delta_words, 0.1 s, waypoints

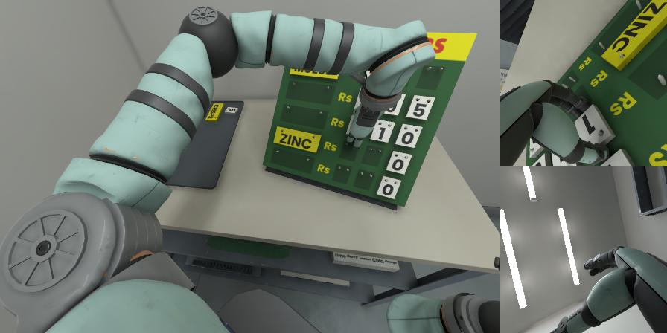R 222 167 12, -25 -89 39, 73 -44 -52, 81, tips 13 -10 103, 18 89 104, 3 90 105. L 233 327 390, 34 65 68, 28 -76 58, 47, tips 12 -9 105, 18 -68 105, 3 -69 106. Base. Head 39 42. Camera 483, -8 75 65, 99 10 0

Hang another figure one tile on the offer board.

R right 0 tipaway 0t500500500i500500500m500500500 L left 1 up 1 near 2 open 6t500503500i500497500m500496500 B500500499 E497500
